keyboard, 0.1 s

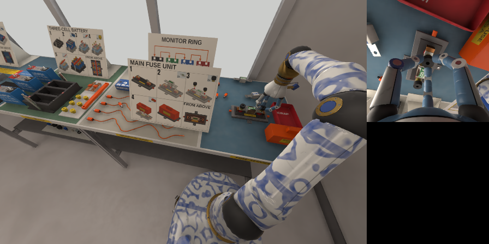R 418 470 463, 1 100 0, -39 0 -92, 21, tips 0 -18 147, 16 9 146, -17 10 146. Base. Camera 541, 0 79 61, 100 0 0

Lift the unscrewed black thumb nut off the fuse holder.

> r8 s1 e6 x14
